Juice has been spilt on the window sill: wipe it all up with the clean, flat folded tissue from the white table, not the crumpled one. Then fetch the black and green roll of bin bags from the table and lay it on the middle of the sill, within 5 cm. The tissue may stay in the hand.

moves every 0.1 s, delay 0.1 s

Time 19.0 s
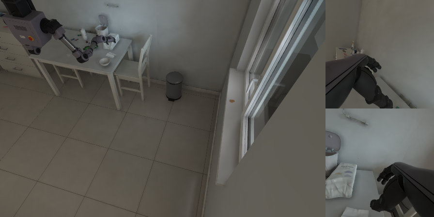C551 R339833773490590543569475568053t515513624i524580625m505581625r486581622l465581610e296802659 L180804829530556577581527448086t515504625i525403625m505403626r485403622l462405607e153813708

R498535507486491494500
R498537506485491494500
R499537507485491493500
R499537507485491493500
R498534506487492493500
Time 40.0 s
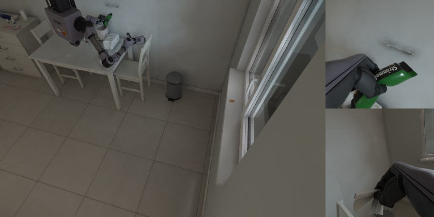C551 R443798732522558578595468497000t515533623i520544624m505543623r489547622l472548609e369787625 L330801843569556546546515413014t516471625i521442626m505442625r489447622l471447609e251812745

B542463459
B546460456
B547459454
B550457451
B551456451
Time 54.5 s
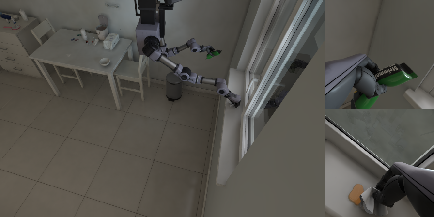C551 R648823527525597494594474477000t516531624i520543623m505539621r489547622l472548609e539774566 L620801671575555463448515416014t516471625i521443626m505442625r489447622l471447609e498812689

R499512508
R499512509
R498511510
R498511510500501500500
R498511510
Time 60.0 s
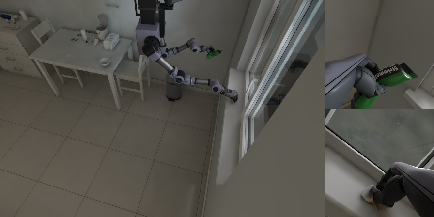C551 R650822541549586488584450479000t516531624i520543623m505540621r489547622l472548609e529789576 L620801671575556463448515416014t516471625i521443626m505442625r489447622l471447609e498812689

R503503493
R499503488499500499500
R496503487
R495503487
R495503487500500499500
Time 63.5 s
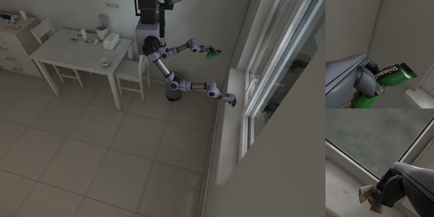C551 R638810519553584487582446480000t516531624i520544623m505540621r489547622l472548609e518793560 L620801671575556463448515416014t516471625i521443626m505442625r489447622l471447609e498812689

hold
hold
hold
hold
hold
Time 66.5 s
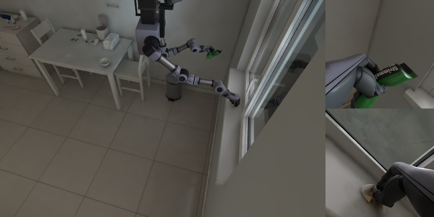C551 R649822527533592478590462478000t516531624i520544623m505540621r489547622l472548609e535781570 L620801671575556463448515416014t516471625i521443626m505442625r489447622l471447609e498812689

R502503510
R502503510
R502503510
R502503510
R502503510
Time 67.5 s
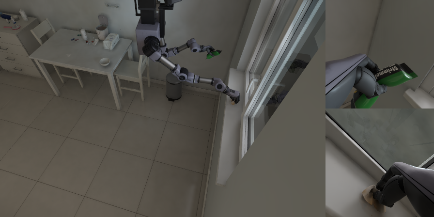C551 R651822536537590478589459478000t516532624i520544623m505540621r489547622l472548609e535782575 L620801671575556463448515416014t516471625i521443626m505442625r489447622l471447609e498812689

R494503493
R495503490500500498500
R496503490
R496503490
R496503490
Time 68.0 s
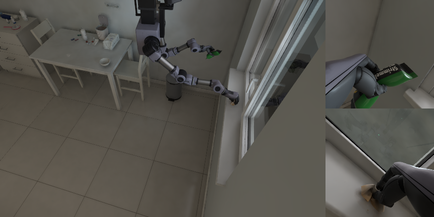C551 R649822533541589479587455478000t516532624i520544623m505540621r489547622l472548609e532786573 L620801671575556463448515416014t516471625i521443626m505442625r489447622l471447609e498812689

R495503489
R495503489500500499500
R496503490
R496503490
R496503490499500500500
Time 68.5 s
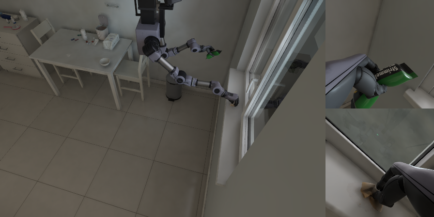C551 R648822528542588479586454478000t516531624i520544623m505540621r489547622l472548609e531786571 L620801671575556463448515416014t516471625i521443626m505442625r489447622l471447609e498812689

R496503490
R496500490500500499500
R494485489
R491470488
R483469484
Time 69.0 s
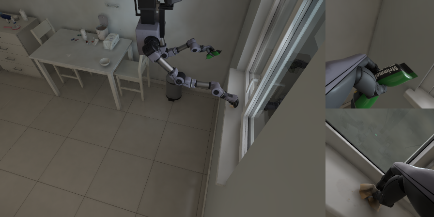C551 R645818523543588479585453479000t516531624i520544623m505540621r489547622l472548609e529787567 L620801671575556463448515416014t516471625i521443626m505442625r489447622l471447609e498812689

R475480482
R480491488
R493497496
R501499500
hold
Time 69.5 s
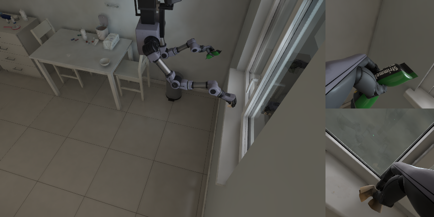C551 R637810517543588479585453479000t516531624i520544623m505540621r489547622l472548609e521792562 L620801671575556463448515416014t516471625i521443626m505442625r489447622l471447609e498812689

hold
hold
hold
hold
hold
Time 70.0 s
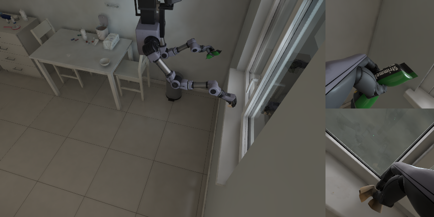C551 R637810517543588479586453479000t516531624i520544623m505540621r489547622l472548609e522791562 L620801671575556463448515416014t516471625i521443626m505442625r489447622l471447609e498812689

hold
hold
hold
hold
hold
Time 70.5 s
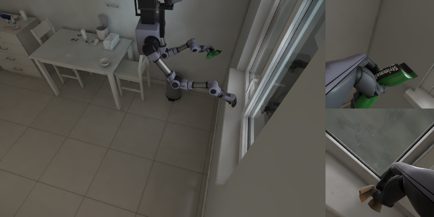C551 R637810517543588479586453479000t516531624i520544623m505540621r489547622l472548609e522791562 L620801671575556463448515416014t516471625i521443626m505442625r489447622l471447609e498812689

hold
hold
hold
R507509515499501503500
R514518528498501506500
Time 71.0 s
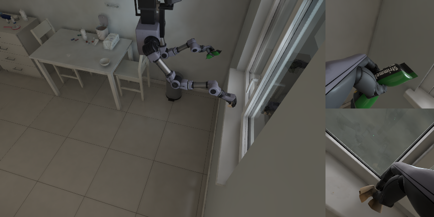C551 R637811517543588478586453479000t516531624i520544623m505540621r489547622l472548609e522791562 L620801671575556463448515416014t516471625i521443626m505442625r489447622l471447609e498812689

R514522528498502506500
R509522518498502505500
R504519509498501503500
R502514506498500502500
R502507506
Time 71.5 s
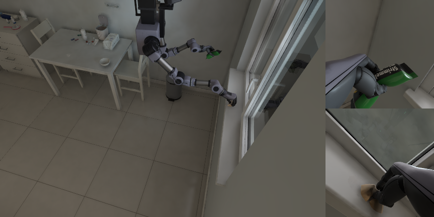C551 R642822528534591474589460478000t516531624i520544623m505540621r489547622l472548609e528789571 L620801671575556463448515416014t516471625i521443626m505442625r489447622l471447609e498812689

R502503507
R502503508
R502503509
R502503508
R502503508
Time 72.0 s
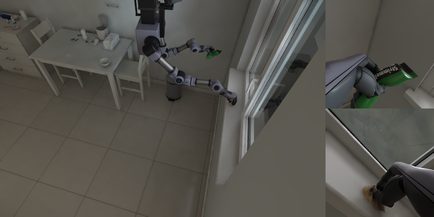C551 R644822531534590474589460478000t516532624i520544623m505540621r489547622l472548609e529789573 L620801671575556463448515416014t516471625i521443626m505442625r489447622l471447609e498812689

R501503508
R501503508
R501503508
R502503509
R502503509
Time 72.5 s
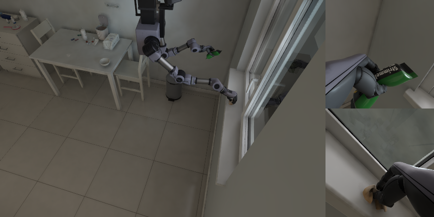C551 R645822534534590474589460478000t516532624i520544623m505540621r489547622l472548609e530788576 L620801671575556463448515416014t516471625i521443626m505442625r489447622l471447609e498812689

R502503508
R501503508
R501503508
R502503509
R502500508
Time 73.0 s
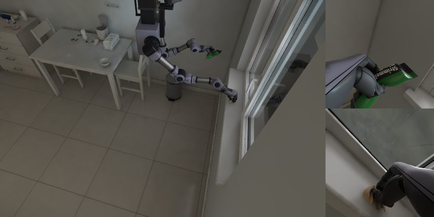C551 R646822538534590474589461478000t516532624i520544623m505540621r489547622l472548609e531788578 L620801671575556463448515416014t516471625i521443626m505442625r489447622l471447609e498812689

R500483504
R496465497t503533485i499485492m500497499
R489465481503499498500
R481480466505498496500t504536483i499483491
R475489459505497495500
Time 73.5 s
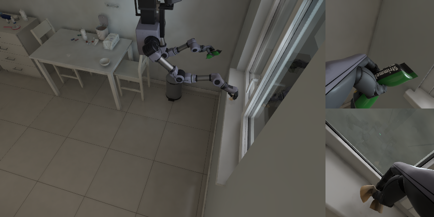C551 R643811535536591477589459478000t516531624i520544623m505540621r489547622l472548609e529789577 L620801671575556463448515416014t516471625i521443626m505442625r489447622l471447609e498812689

R476491461505497496500
R486494475
hold
hold
hold
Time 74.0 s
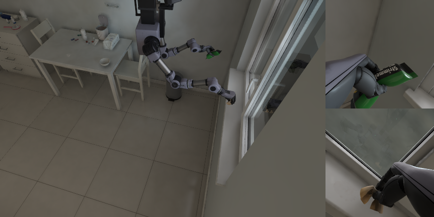C551 R636808522540590483587456479000t516531624i520543623m505540621r489547622l472548609e521793563 L620801671575556463448515416014t516471625i521443626m505442625r489447622l471447609e498812689

hold
R500500499500500499500
R500500500
R494499505504501498500
R485496512511501496500
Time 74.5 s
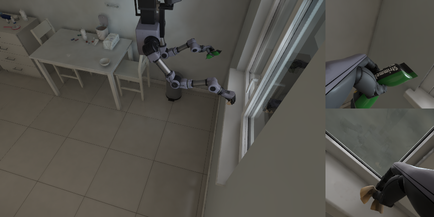C551 R635808523541590483587456478000t516531624i520543623m505540621r489547622l472548609e521793563 L620801671575556463448515416014t516471625i521443626m505442625r489447622l471447609e498812689

R478495516515502494500
R476495517516502493500
R476495519517502493500
R477494519517502493500
R477495518517502493500
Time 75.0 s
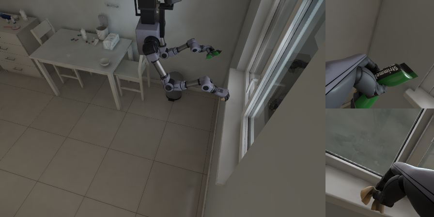C551 R624805533552586506580454462000t516531624i520543623m505540621r489547622l472548609e508801562 L620801671575556463448515416014t516471625i521443626m505442625r489447622l471447609e498812690

R477495518517501493500
R477495518516501494500
R477495518516502494500
R477496518517502493500
R477496518517502493500
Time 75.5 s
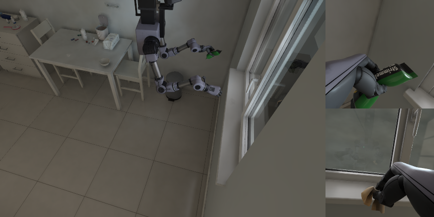C551 R613802542561575526574458448000t516531624i520543623m505540621r489547622l472548609e492807562 L620801671575556463448515416014t516471625i521443626m505442625r489447622l471447609e498812690

R477496518516502493500
R478496519516501493500
R484497514512501495500
R493499506
hold
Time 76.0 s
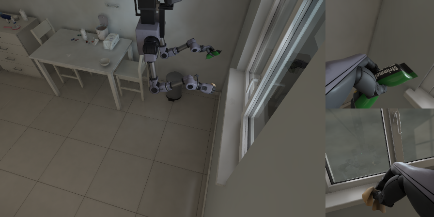C551 R601799553571556543567466434000t516531624i520543623m505540621r489547622l472548609e477810565 L620801671575556463448515416014t516471625i521443626m505442625r489447622l471447609e498812690

hold
R500500500
hold
B501501496
B502503489
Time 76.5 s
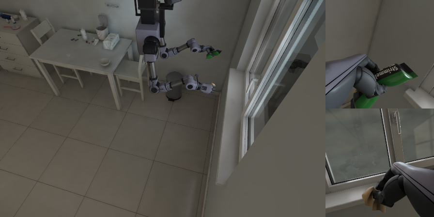C551 R601799553571556543567466434000t516531624i520544623m505540621r489547622l472548609e476811565 L620801671575556463448515416014t516471625i521443626m505442625r489447622l471447609e498812689

B505504479
B507506469
B510508460
B512510452
B514512444
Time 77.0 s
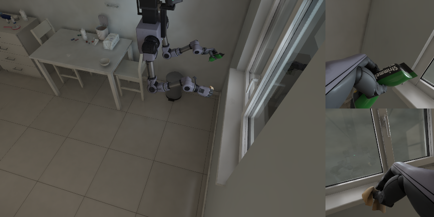C551 R595799541575556535559466427000t516531624i520544623m505540621r489547622l472548609e472810566 L626801657570556456439515422014t516471625i521443626m505442625r489447622l471447609e505812688

B515513437
B516513432
B518514427
B519515422
B519516420
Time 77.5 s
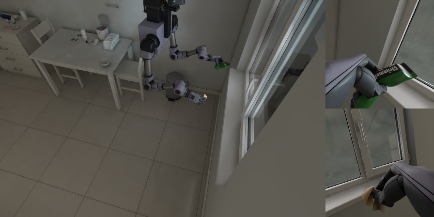C551 R575799518581556515540466414000t516531624i520544623m505540621r489547622l472548609e463810572 L634801622557556440422515440014t516471625i521443626m505442625r489447622l471447609e524812683

B520516419
B520516418
B520516419
Rm500496498 B519515423
B519515425
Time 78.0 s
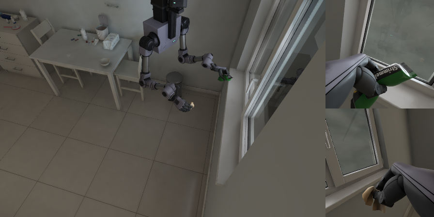C551 R544799498582556490512466407000t516531624i520544623m505540621r489547622l472548609e454810583 L632801579536556425407515466014t516471625i521443626m505442625r489447622l471447609e545812670

B517514429
B516513434
B514511441
B512510448
B510509456
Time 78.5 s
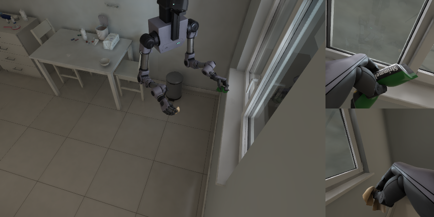C551 R516799488577556470489466407000t516532624i520544623m505540621r489547622l472548609e449810594 L621801545517556419402515490014t516471625i521443626m505442625r489447622l471447609e560812654

B508507466
B506506474
B504503484
hold
hold
